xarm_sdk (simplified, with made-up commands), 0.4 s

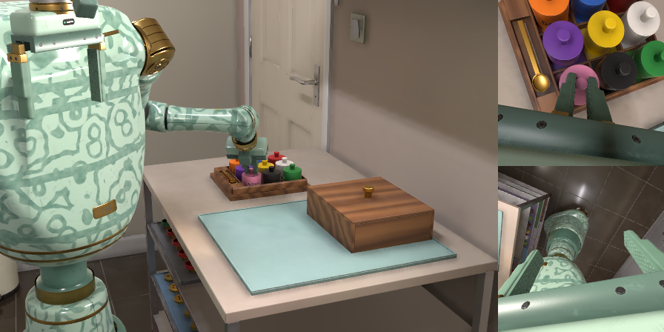R 344 -226 480, 0 0 -100, 0 -100 0, 110. L 41 652 74, -21 52 -83, 92 40 1, 15. Base. Camera 1042 -780 670, -55 77 -32, 82 57 -1
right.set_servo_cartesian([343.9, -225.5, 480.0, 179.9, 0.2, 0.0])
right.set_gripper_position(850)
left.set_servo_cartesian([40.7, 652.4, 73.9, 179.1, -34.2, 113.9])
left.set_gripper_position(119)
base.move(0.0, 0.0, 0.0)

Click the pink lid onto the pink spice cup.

right.set_servo_cartesian([344.0, -225.9, 479.7, 180.0, 0.3, 0.0])
left.set_servo_cartesian([40.9, 652.1, 74.7, 179.0, -34.3, 113.9])
left.set_gripper_position(343)
